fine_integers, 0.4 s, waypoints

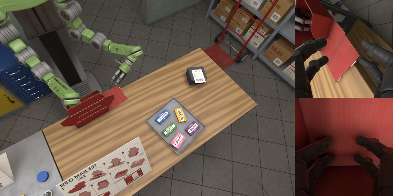R 639 -37 868, 1 1 -100, -5 100 1, 39, tips 18 -26 147, 18 29 147, -18 26 147, -18 -26 146. L 525 262 905, 18 -78 -60, -46 47 -75, 58, tips 18 37 147, 18 -37 147, -18 -37 146, -18 37 147. Base. Camera 1222 31 2009, -37 28 -88, 53 84 4
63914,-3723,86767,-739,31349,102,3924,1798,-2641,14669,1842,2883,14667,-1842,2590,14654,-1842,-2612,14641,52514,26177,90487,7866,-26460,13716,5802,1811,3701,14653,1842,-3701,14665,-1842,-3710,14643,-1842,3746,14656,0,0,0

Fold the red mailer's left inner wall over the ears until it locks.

63647,-3902,85049,-778,31397,5,1827,1801,-2143,14570,1842,1811,14649,-1842,2523,14630,-1842,-2521,14658,51061,28194,89566,3979,-28108,14974,5751,1806,3678,14650,1842,-3738,14644,-1842,-3737,14641,-1842,3711,14653,2,-2,-2
